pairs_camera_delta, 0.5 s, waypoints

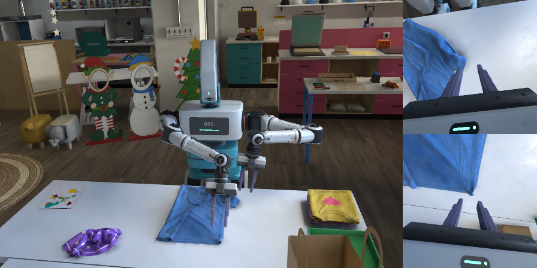R 73 367 1527, -7 97 -23, 99 3 -17, 41. L 210 259 1769, -14 94 31, 99 16 -4, 43. Base. Camera 1725, -4 -93 -35

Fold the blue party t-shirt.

R: position x=+6 y=+26 z=+10 rotation rx=+0.2 ry=+0.6 rz=+2.0 | L: position x=-30 y=+34 z=+20 rotation rx=-0.8 ry=+3.0 rz=-3.7
